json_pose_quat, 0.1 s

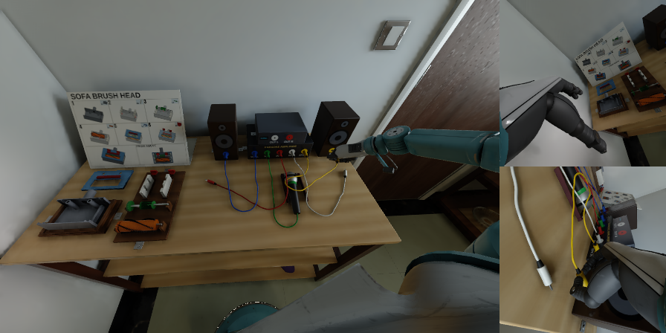R 480 -568 33, 41 -23 -88, 52 85 2, 3, tips 21 34 107, 18 57 108, 6 45 63. L 418 379 418, 0 0 -100, -100 0 0, 96, tips 15 12 123, 21 -106 124, 4 -106 125. Base. Head -23 47. Camera 161 -31 532, 63 -27 -73, -39 -92 0
{"right": {"position": [0.480, -0.568, 0.033], "rotation": [0.236, 0.266, 0.933, -0.058], "gripper": 0.003, "thumb": [0.021, 0.034, 0.107], "index": [0.018, 0.057, 0.108], "middle": [0.006, 0.045, 0.063]}, "left": {"position": [0.418, 0.379, 0.418], "rotation": [0.001, -0.707, 0.707, -0.001], "gripper": 0.096, "thumb": [0.015, 0.012, 0.123], "index": [0.021, -0.106, 0.124], "middle": [0.004, -0.106, 0.125]}, "base": [0.000, 0.000, 0.000], "head": [-0.405, 0.821]}

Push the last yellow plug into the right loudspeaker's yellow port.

{"right": {"position": [0.471, -0.566, 0.039], "rotation": [0.236, 0.263, 0.933, -0.060], "gripper": 0.000, "thumb": [0.020, 0.045, 0.101], "index": [0.020, 0.047, 0.102]}, "head": [-0.402, 0.820]}
